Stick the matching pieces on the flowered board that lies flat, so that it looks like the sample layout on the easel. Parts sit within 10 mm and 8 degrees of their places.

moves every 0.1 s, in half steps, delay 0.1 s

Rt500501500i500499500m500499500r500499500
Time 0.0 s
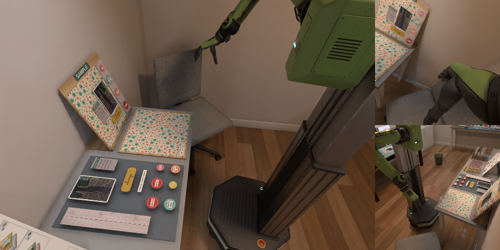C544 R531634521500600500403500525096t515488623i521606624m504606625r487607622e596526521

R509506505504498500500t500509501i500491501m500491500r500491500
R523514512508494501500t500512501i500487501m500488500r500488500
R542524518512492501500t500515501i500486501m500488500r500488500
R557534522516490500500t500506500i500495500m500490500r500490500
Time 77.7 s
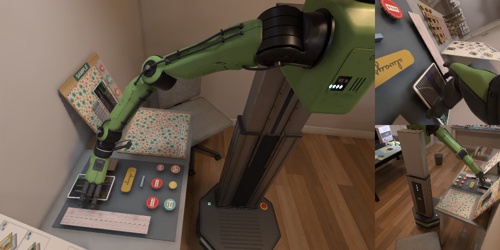C544 R419680350459591502505505400096t515501624i527643597m504612627r485634608e480579391

R540478489505466492500
R543484490503464493500
R546490490501464494500
R547492492500464496500
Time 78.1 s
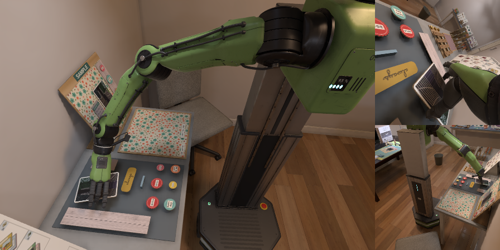C544 R427676347464593495530506405096t515501624i527643597m504612627r485634608e477573392

R548492494498464497500
R549492495498464497500
R550492497496464498500
R550492497493464497500
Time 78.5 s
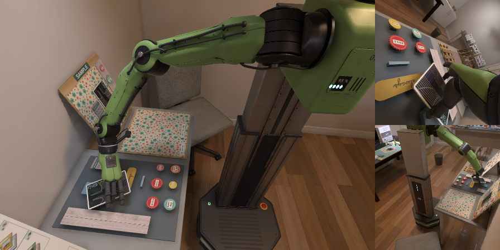C544 R438674346468593484554504416096t515501624i527643597m504612627r485634608e476570392

R551490499493466497500
R551490499493466497500
R549488500491466496500
R545488500491470496500
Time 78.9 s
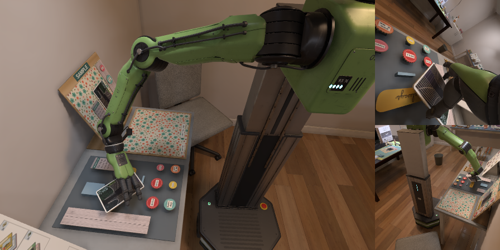C544 R449673345475593472574499432096t515501624i527643597m504612627r485634608e475567393

R529492501494482499500
hold
hold
hold
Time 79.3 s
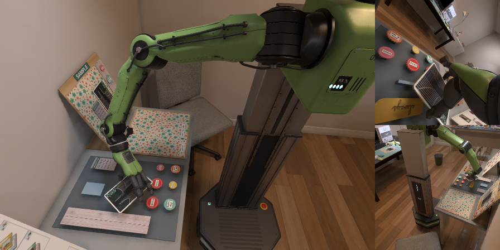C544 R453671345480592466581496441096t515501624i527643597m504612627r485634608e475567393

B500500498
B500500489
B500500476
R499500503 B500500463
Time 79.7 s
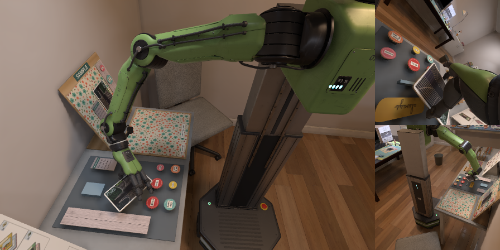C544 R453671347479592467580496439096t515501624i527643597m504612627r485634608e475567394

B500500452
B500500442
R501500502 B500500434
B500500427
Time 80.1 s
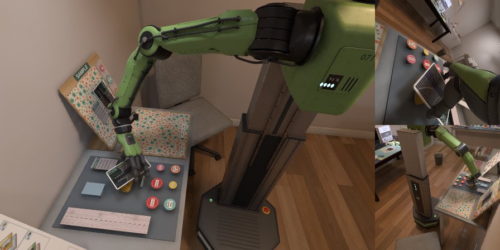C544 R449671373473592471568496427096t515501624i527643597m504612627r485634608e479567415

R500498503 B500500423
R500498503 B500500421
B500500421
B500500423
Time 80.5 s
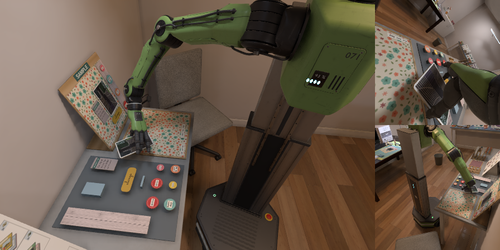C544 R450671403468592477552496415096t515501624i527643597m504612627r485634608e487567435

B500500427
B500500433
B500500441
B500500451
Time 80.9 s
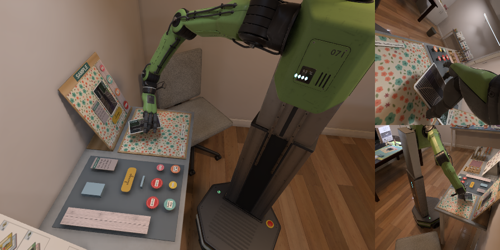C544 R459671435464592484531496405096t515501624i527643597m504612627r485634608e504567461

R500500496 B500500463
B500500475
B500500488
R499498497
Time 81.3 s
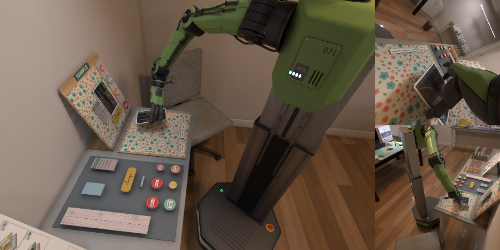C544 R463671446463592488523496403096t515501624i527643597m504612627r485634608e511567468

hold
hold
hold
hold
R511510493503504499500
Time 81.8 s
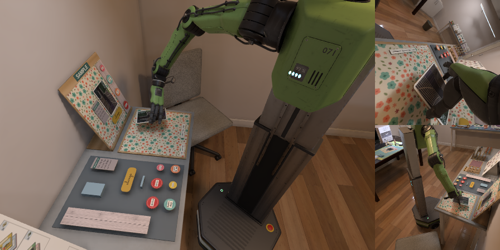C544 R463671445463592488523496403096t515501624i527643597m504612627r485634608e510567468

R520522483505508497500
R528534479506514500500
R527542481507518504500
R523546488506522508500
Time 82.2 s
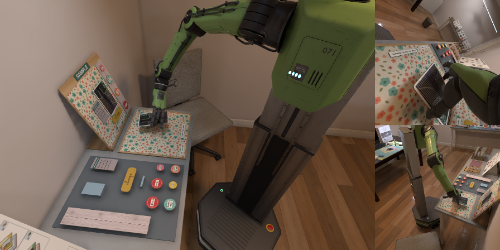C544 R467677442462592494516500401096t515501624i527643597m504612627r485634608e515569469

R514546494503520511500
R509538499501516509500
R505528497502512507500
R503516499
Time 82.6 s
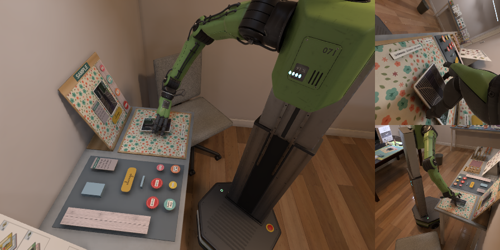C544 R470685442456590502502503400096t515501624i527643597m504612627r485634608e523578469

hold
R500500500500500500500
hold
Rt499500500m500507498
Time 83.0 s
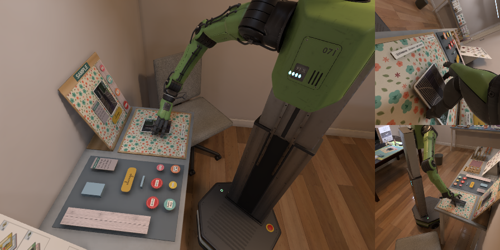C544 R470687442455589503500503400096t515501624i527643597m504612627r485634608e524579469

Rt499500500m500509497
Rt501500500m501509497
Rt501500500m501508497
Rm500508496
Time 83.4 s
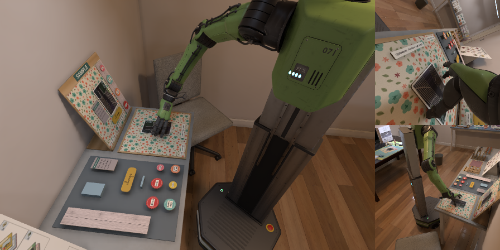C544 R470687442455589503500503400096t515501624i527643597m504621624r485634608e524579469

Rm500508496
Rm500508496
Rm500508496
Rm500506496
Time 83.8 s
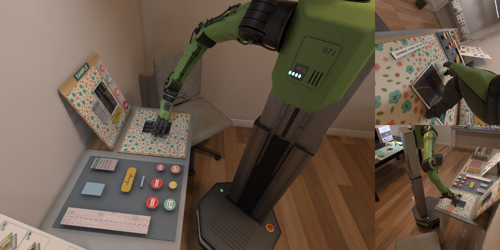C544 R470687442455589503500503400096t515501624i527643597m504633618r485634608e524579469

hold
hold
R501492503499498497500
R501486503500496494500
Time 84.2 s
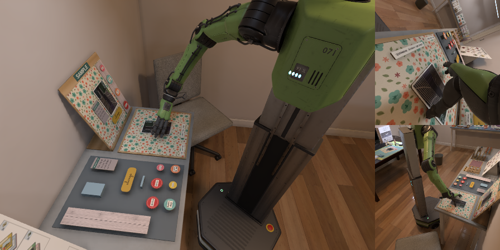C544 R470686442455589503500503400096t515501624i527643597m504636616r485634608e524579469

R501482492498494493500
R499480477496494494500
R496486461492496498500
R493494449489500503500
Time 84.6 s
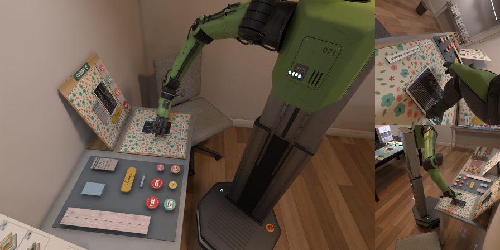C544 R470683437459591498505500400096t515501624i527643597m504636616r485634608e520575469

R491506449487504508500
R491516457490508512500
R492522472494510511500
R496524486496510507500
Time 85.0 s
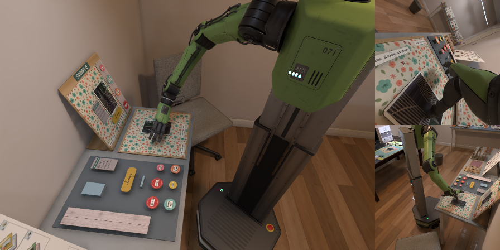C544 R468685428452588494500493400096t515501624i527643597m504636616r485634608e524582467

R497516495499506504500
Rt502502500
R494508504496500499500t504502501
hold
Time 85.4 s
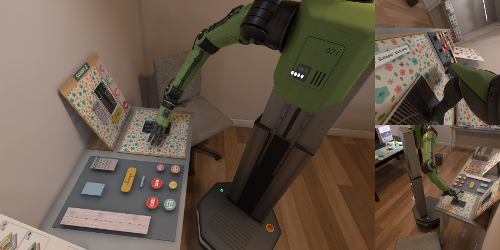C544 R467687427450587496497494400096t509497623i527643597m504636616r485634608e526585466

R498502506
R494488500496494499500
R486472491497488495500
R475466467501490498500t502502501
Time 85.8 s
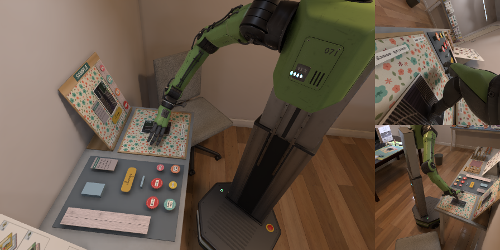C544 R467686427451587495499494400096t512498623i527643597m504636616r485634608e525584467

R466468441505498504500
R460470420510506509500
R455470412510512514500
R452470415512516516500
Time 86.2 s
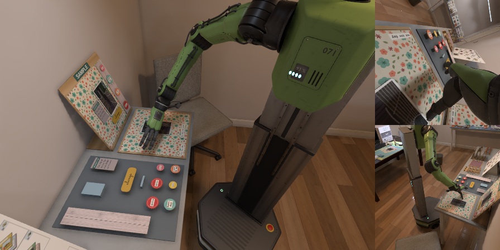C544 R458678412447585501497500400096t513499624i527643597m504636616r485634608e518581465

R455470425510518516500
R465470438508516513500
R475474452507514511500
R486482470504508506500
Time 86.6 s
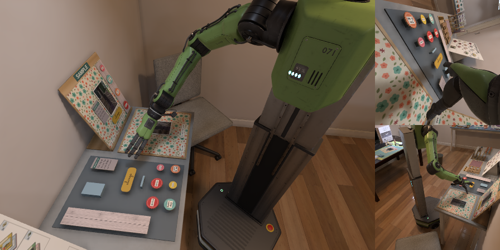C544 R450672400440579513486505401096t513499624i527643597m504636616r485634608e517585462

hold
hold
R498502499500500500500
hold
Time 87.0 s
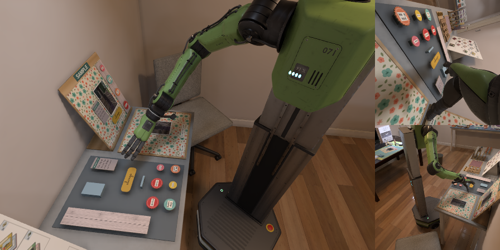C544 R449671398439578515484506402096t513499624i527643597m504636616r485634608e517587461

hold
B500500508
B500500524
B500500543
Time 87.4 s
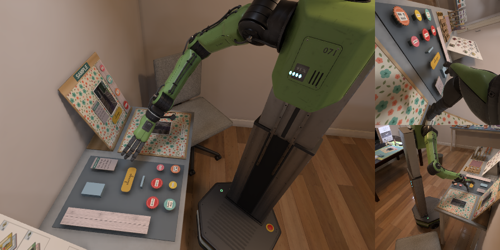C544 R449671394439578514486506401096t513499624i527643597m504636616r485634608e515588458

B500500556
R501498496 B500500560
R502498496 B500500555
B500500541
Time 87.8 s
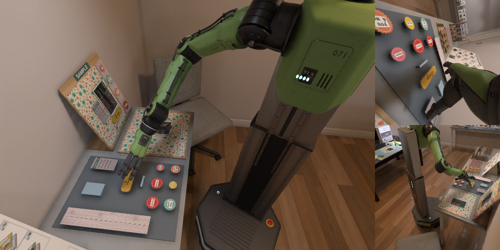C544 R449671369438578504502506400096t513499624i527643597m504636616r485634608e504588444

R501500503 B500500522
hold
R498500503
R499500502
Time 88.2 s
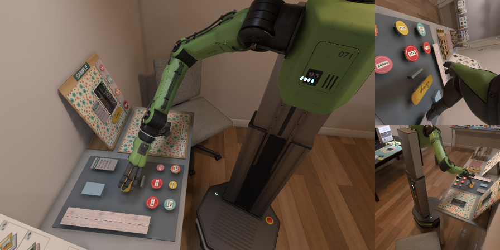C544 R449671363437578501506506400096t513499624i527643597m504636616r485634608e501588441

hold
hold
R505516496500506500500
R509534493498512499500
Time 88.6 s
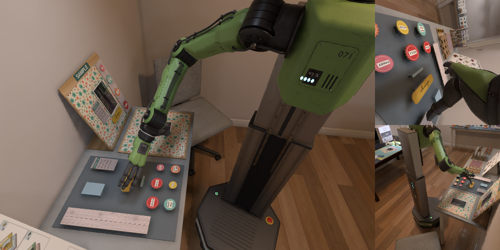C544 R449672364437578502505506400096t513499624i527643597m504636616r485634608e503589441

R508546495499512502500
R503550495499508502500
R502546497499506502500
R501534498
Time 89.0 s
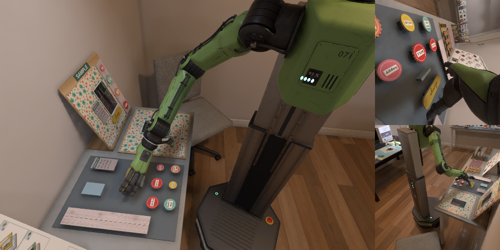C544 R450682363437578506498505400096t513499624i527643597m504636616r485634608e511601436

R500518496
R500506493
R500500493
R500498493502500501500
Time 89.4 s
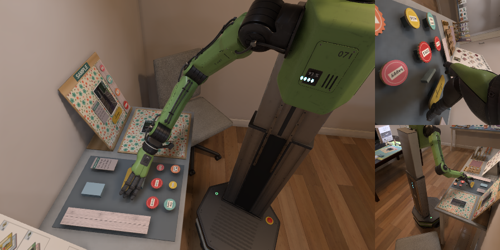C544 R450684362437577506497505400096t513499624i527643597m504636616r485634608e513603434

Rt499501500
R500500496
hold
hold
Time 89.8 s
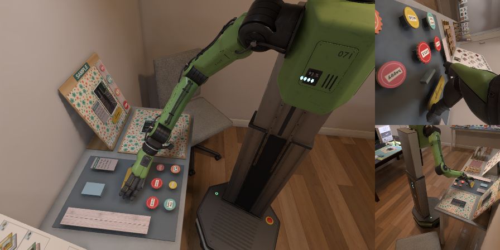C544 R450684361436577507497506400096t512497623i527643597m504636616r485634608e513604433

hold
R501502498
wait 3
Rm500493504
Rt500502501m499493504
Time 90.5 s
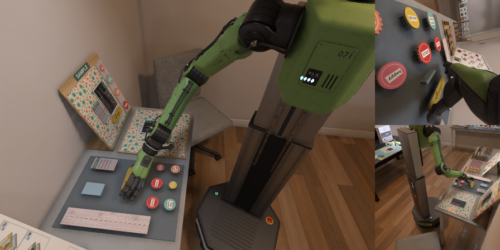C544 R450684361436577507497506400096t512497623i527643597m504636616r485634608e513604433

Rm499493504
Rm500493504
Rm500493503
Rt499502501m500493503
